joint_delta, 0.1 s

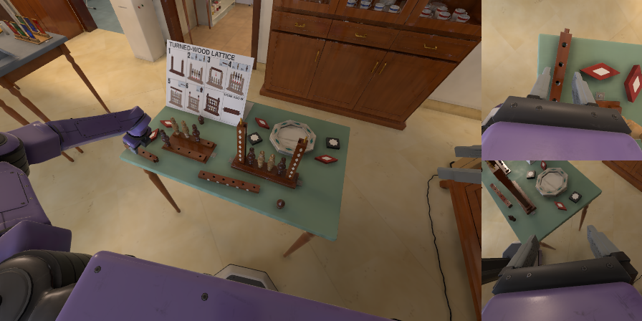R joints 126 97 61 97 98 82 -77, 495 -452 286, 45 54 -71, 76 -65 0, 94. L joints 96 63 54 82 47 75 84, 534 530 51, 12 42 -90, 96 -27 0, 43. Torso joints 752. Base. Camera 120 15 696, 55 11 -83, 20 -98 0

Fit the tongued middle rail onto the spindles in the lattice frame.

L497500500494501495498500 B500500500
